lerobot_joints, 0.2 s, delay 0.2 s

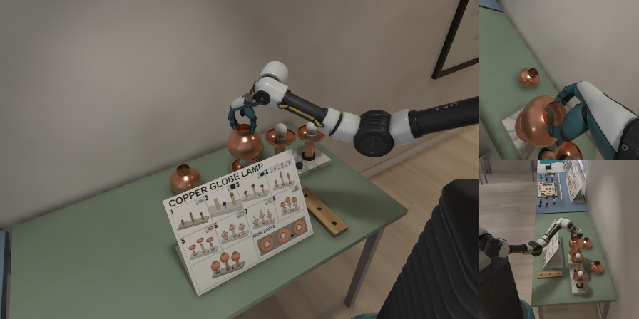R joints 51 12 61 -2 -77 15, 663 -376 287, -1 0 -100, 92 -38 -1, 47, tips 15 13 124, 24 76 126, 6 76 125, -10 42 56, -22 41 51. Torso joints 454. Base. Camera 467 458 857, 19 -75 -64, -98 -21 -5
{"j1.pos": 51.3, "j2.pos": 12.0, "j3.pos": 60.8, "j4.pos": -2.1, "j5.pos": -77.1, "j6.pos": 15.3, "grip.pos": 49, "thumb_x.pos": 14.7, "thumb_y.pos": 13.3, "thumb_z.pos": 124.4, "index_x.pos": 24.1, "index_y.pos": 75.8, "index_z.pos": 125.6, "middle_x.pos": 6.5, "middle_y.pos": 75.5, "middle_z.pos": 125.2, "ring_x.pos": -10.4, "ring_y.pos": 42.1, "ring_z.pos": 56.3, "little_x.pos": -21.7, "little_y.pos": 41.1, "little_z.pos": 51.5, "t1.pos": 454.3, "forward.pos": 0.0, "left.pos": 0.0, "turn_left.pos": 0.0}

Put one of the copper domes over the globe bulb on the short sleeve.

{"j1.pos": 50.1, "j2.pos": 11.8, "j3.pos": 60.0, "j4.pos": -2.6, "j5.pos": -74.8, "j6.pos": 16.0, "grip.pos": 34, "thumb_x.pos": 17.7, "thumb_y.pos": 31.3, "thumb_z.pos": 121.4, "index_x.pos": 23.0, "index_y.pos": 66.3, "index_z.pos": 124.2, "middle_x.pos": 6.3, "middle_y.pos": 67.7, "middle_z.pos": 123.4, "ring_x.pos": -10.5, "ring_y.pos": 42.7, "ring_z.pos": 55.6, "little_x.pos": -21.5, "little_y.pos": 41.6, "little_z.pos": 51.0, "t1.pos": 454.4, "forward.pos": 0.1, "left.pos": 0.0, "turn_left.pos": 0.0}
